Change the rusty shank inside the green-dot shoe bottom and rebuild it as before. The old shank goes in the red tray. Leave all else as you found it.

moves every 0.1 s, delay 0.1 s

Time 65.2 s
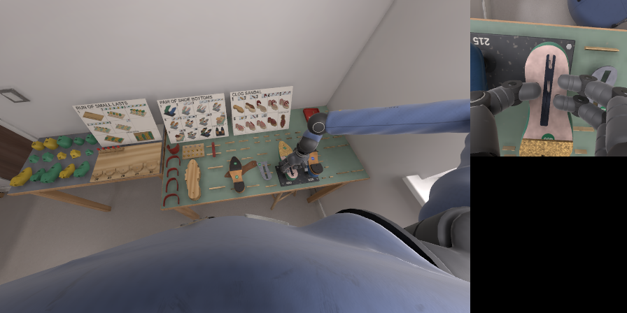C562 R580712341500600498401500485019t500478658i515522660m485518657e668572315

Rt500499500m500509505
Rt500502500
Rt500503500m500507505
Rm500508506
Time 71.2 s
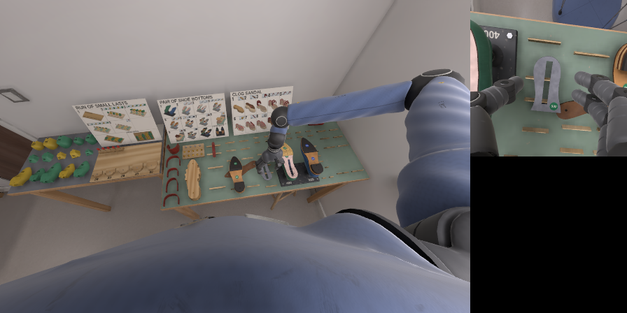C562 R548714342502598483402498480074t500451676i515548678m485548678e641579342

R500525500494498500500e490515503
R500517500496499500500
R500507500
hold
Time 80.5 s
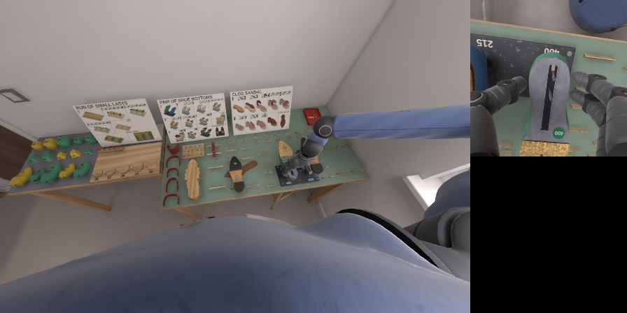C562 R581710338498600501402498479070t500453677i515545678m485547678e673571309

hold
hold
hold
R499488499
R498476499
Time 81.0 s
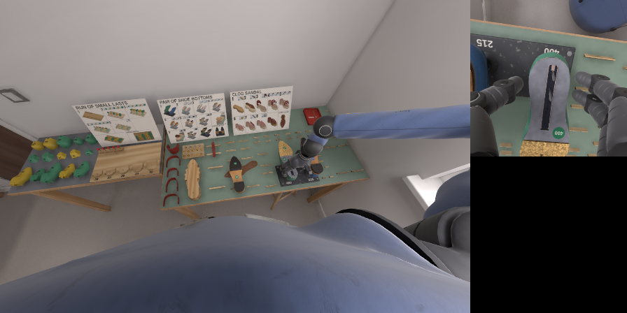C562 R581710338498600501402498479076t500450676i515548678m485548678e672571309

R495467498
R488465498
R471475498e487491522
R454489498
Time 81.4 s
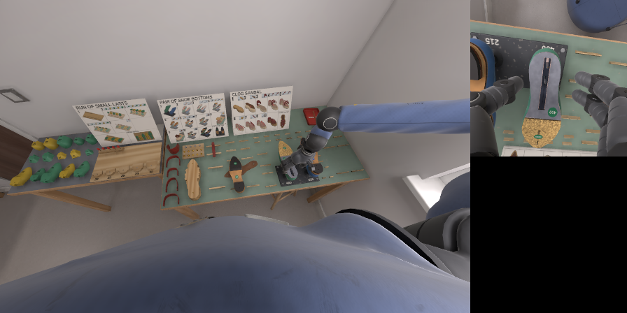C562 R578697338498600501402498479076t500450676i515548678m485548678e674566308

R444499498
R442502497
R443504496e455515545
R443506496e453515543
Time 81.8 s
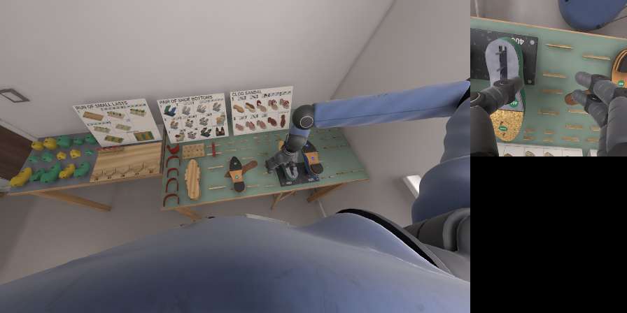C562 R556697336498600501402499479076t500450676i515548678m485548678e659570327

R444510496502500501500e452519537
R445514495504499501500e453523532
R447518496507499501500e452526528
R448521496509499502500e452528523
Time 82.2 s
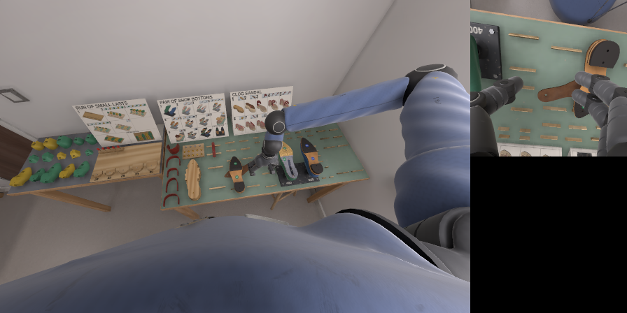C562 R533702336498600504402499478076t500450676i515548678m485548678e637578345

R449524495511498502500
R451526495511498502500
R454526496510499502500
R459525496510499502500
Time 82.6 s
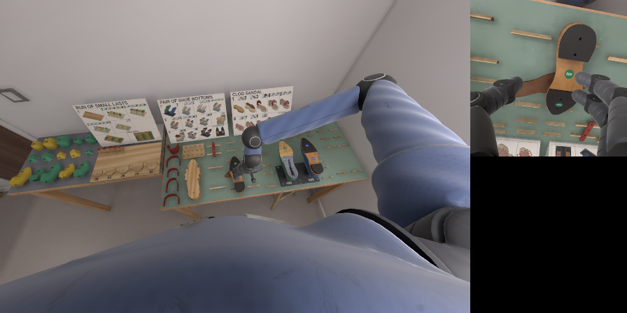C562 R512713334496598518403500477076t500450676i515548678m485548678e614591355

R473522497507499502500e478523500
R487519498e494515496
R496510500e504508495
R500503499
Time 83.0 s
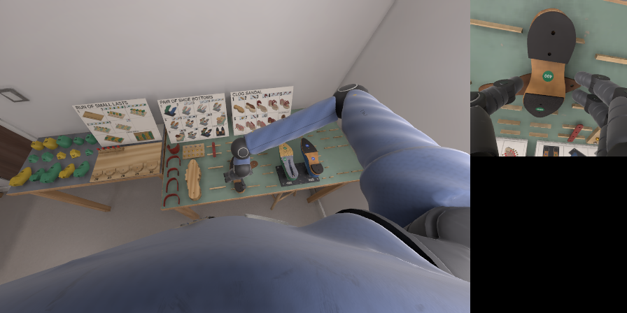C562 R503722334494597525403500476076t500450676i515549678m485549678e602601356

R500499499
hold
hold
hold
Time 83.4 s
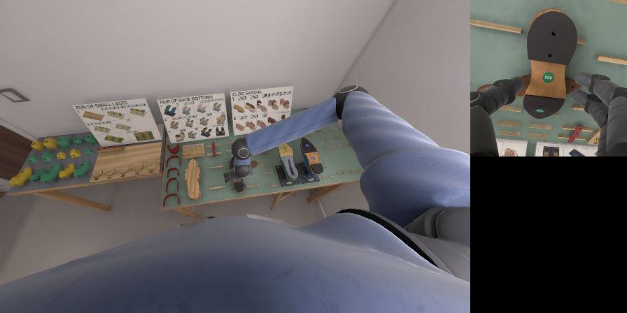C562 R503722334493597525403500476076t500450676i515549678m485549678e602602356

R499504499
R499510499
R500514499
R500514500
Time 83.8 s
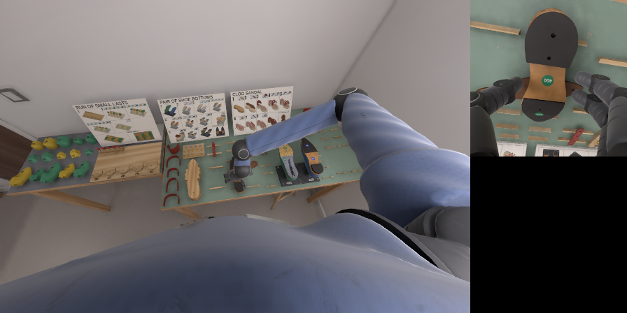C562 R503725334493597525403500476076t500450676i515549678m485549678e602604355

R499513500
R499511499
R499506499
hold
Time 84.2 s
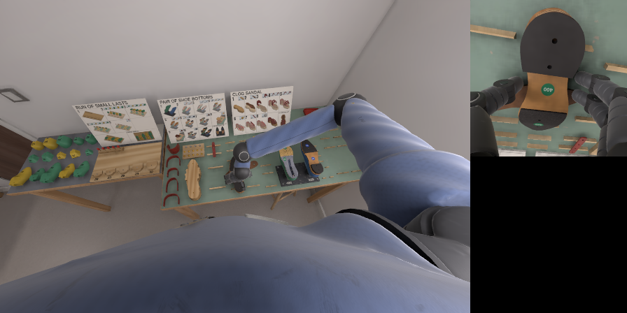C562 R503731334494597525403500476076t500450676i515549678m485549678e603607353

R500500499
Rt500504500i500496500m500496500
Rt500512500i500488500m500488500
Rt500512500m500488500
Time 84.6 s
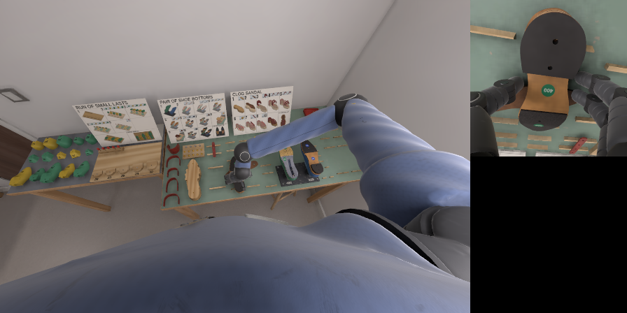C562 R503731334493597525403499476073t500452676i515548678m485547678e604608353

Rt500506500i500488500m500490500
Rt500499500i500496500m500501500
Ri500496501
Rt500504499i500499500m500497499
Rt500512498i500494499m500491499
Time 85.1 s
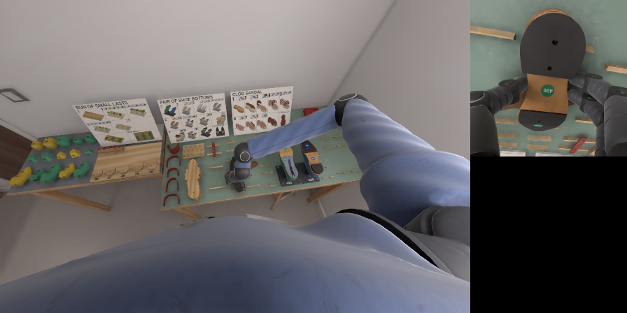C562 R503731334493597525403499476060t500457677i515538678m485541678e604608353

Rt500517497i500490498m500487498
Rt500517497i500488498m500486498
Ri500487498
Rm500485498
hold
Rt500516496
hold
R499499500
R499495500
R499490499
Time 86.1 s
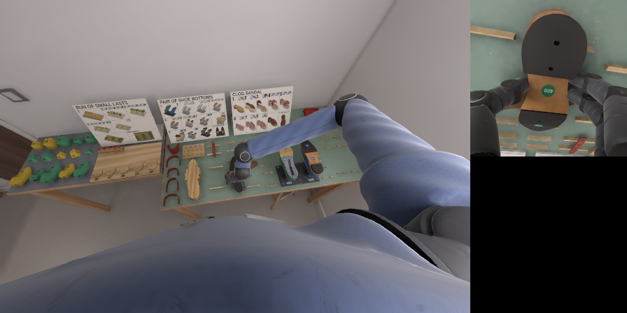C562 R503731334493597525403499476055t500461677i515537678m485540678e604608353

R499487499e499490505
R499487499
R499491499
hold
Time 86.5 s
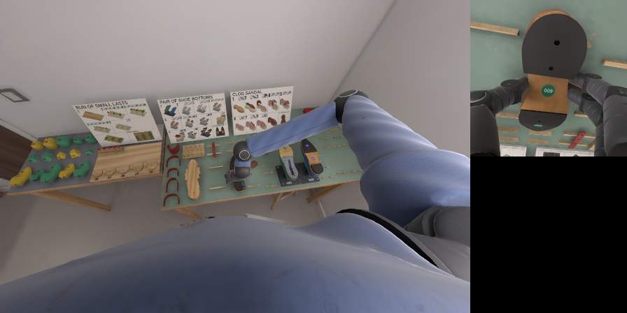C562 R503727334493596525403499476055t500461677i515537678m485540678e603605354

hold
R499498499
R499497499
R499489499
R500479499
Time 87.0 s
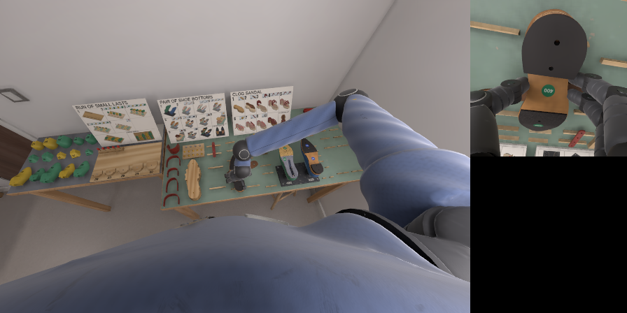C562 R503726334493597525403500476055t500461677i515537678m485540678e603604354

R503468500
R508462501e508472508
R519463503
R530467505
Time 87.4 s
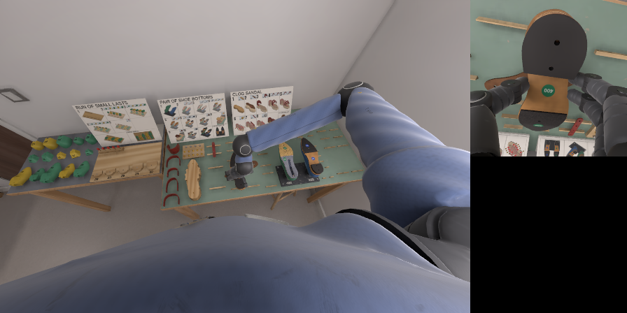C562 R505714335493596525403499476055t500461677i515537678m485540678e604597357

R538472507
R541475508
R542479508e554474476
R542481509
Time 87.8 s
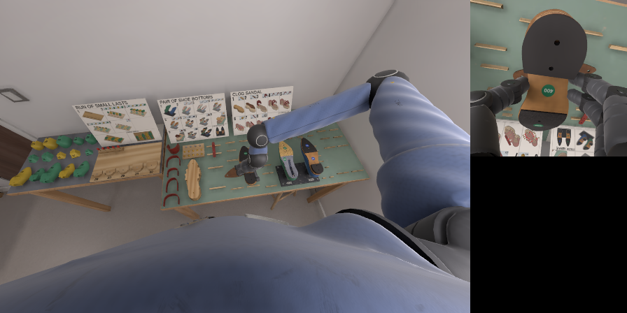C562 R520702338493596525403499476055t500461677i515537678m485540678e622586353

R542484508
R544487508
R546490508501500500500e559482454
R547493508
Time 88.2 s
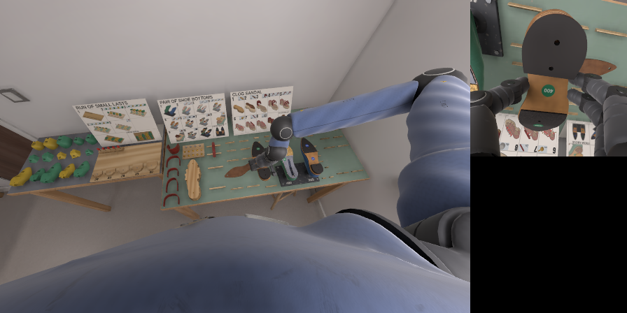C562 R538696342493596525403500476055t500461677i515537678m485540678e644577339

R546495507501500500500
R546497508502500500500
R547498507
R546499507501500501500e542488441
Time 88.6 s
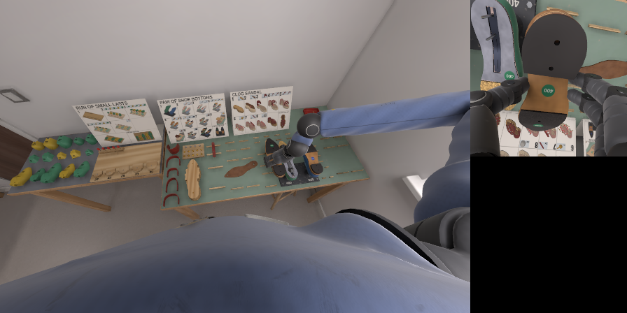C562 R557695346493596527403500475055t500461677i515537678m485540678e665572319

R541499507501500501500e535489447
R534500506502500501500e526490456
R521504503e516496471
R509507501
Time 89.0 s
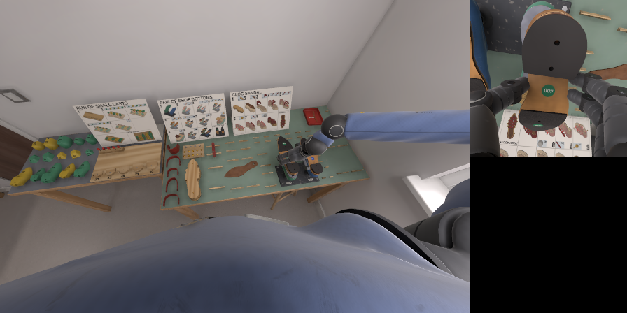C562 R575695349492596528403499475055t500461677i515537678m485540678e678567300

R502506500
R499501499
hold
hold
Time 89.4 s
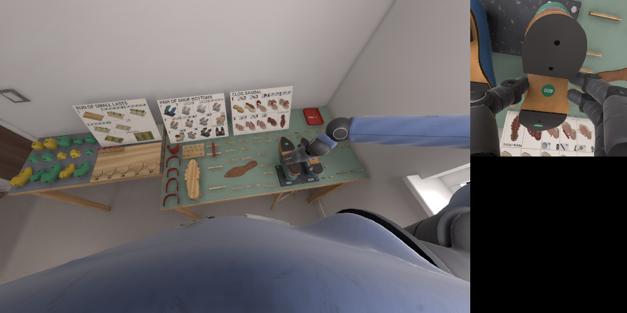C562 R578698350492595529403499475055t500461677i515537678m485540678e680568296

hold
hold
hold
R498498499
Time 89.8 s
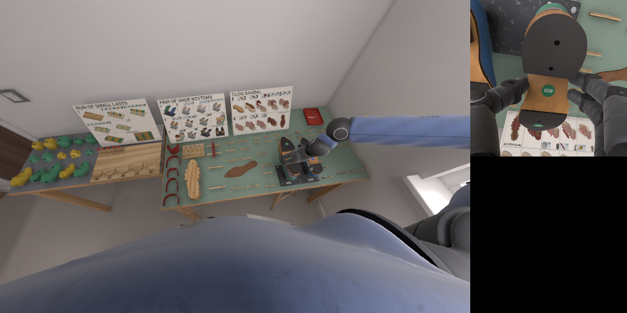C562 R578698350492595529403499475055t500461677i515537678m485540678e680568296

hold
hold
hold
R499500498
R499502498500499500500
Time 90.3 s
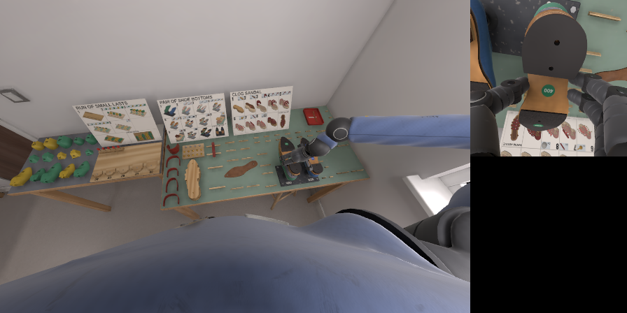C562 R577698350492595529403499475055t500461677i515537678m485540678e680568297

R499504498
R500504499
R499505499
R499505499
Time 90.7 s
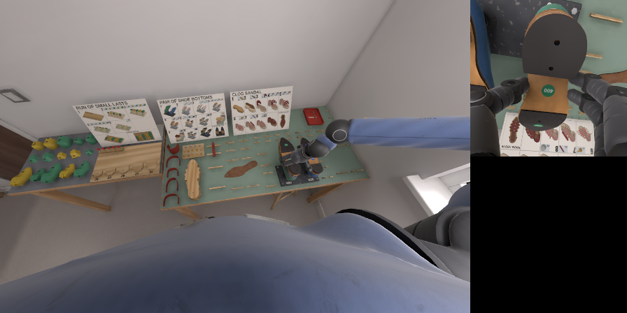C562 R578700349491595529403499474055t500461677i515537678m485540678e680569296

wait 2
R499498499
hold
R499499499
R499502499
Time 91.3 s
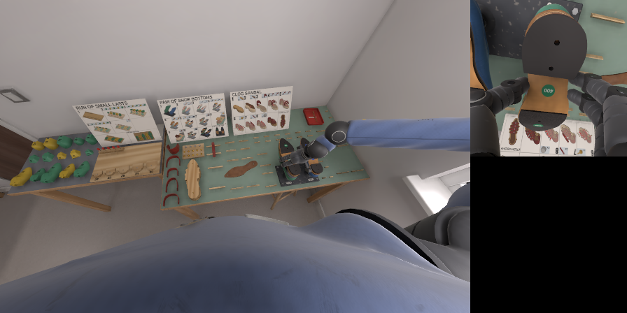C562 R578702349491595529403499475055t500461677i515537678m485540678e680570296

R499506499
R498507499
R498507499
R499507498
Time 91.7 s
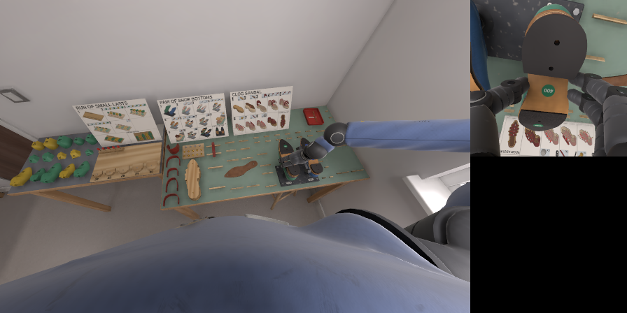C562 R578704349491595529403499475055t500461677i515537678m485540678e679571297

R500507498
R499504499
hold
hold
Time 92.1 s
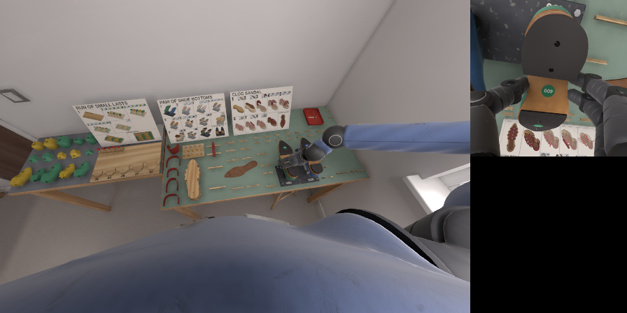C562 R578707349491595529403499475055t500461676i515537678m485540678e679573297

Rt500512498i500491498m500489498
Rt500504499i500497499m500496499
Rt500499500i500501500m500501500
Rt500498500i500502500m500502500
Rt500497500i500503500m500503500
Rt500496500i500504500m500504500
Rt500491500i500510500m500509500
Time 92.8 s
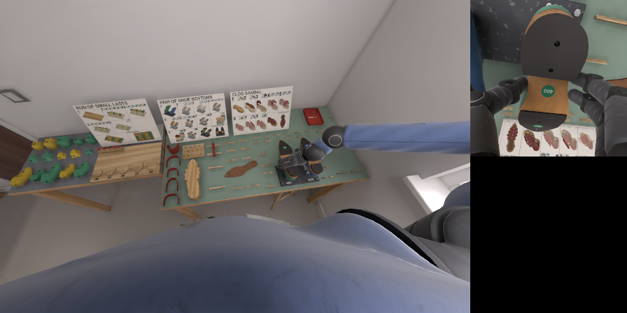C562 R578707349491595529403499475061t500457677i515540678m485542678e679573297

Rt500493500m500506500
Ri500506500
hold
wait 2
R499490499
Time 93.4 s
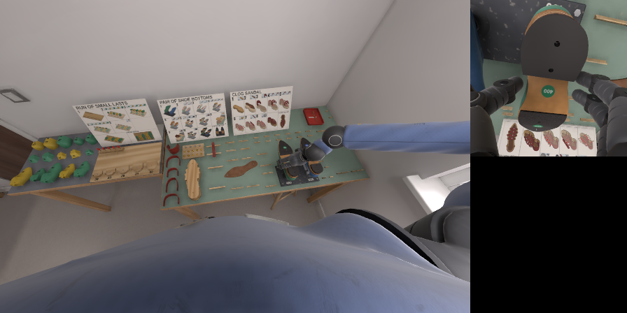C562 R578707349491595529403499475076t500450677i515549678m485549678e679573297

R499480499
R499473499
R501472497499500500500e504483495
R508478492495502499500e502484498
